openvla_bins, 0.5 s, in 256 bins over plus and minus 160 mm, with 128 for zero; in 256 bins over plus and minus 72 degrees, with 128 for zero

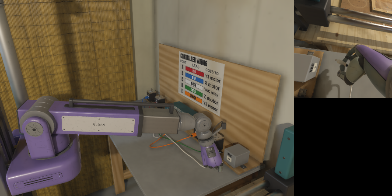R 308 293 960, 30 57 77, 14 77 -63, 0, tips 19 36 104, 19 57 104, 7 32 70, -8 28 64, -17 31 56. Base. Camera 716, -4 -92 -39

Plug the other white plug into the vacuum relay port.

140 133 154 130 105 119 2 127 128 128 128 128 128 128 128 128 128 128 128 128 128 128 128 128 128
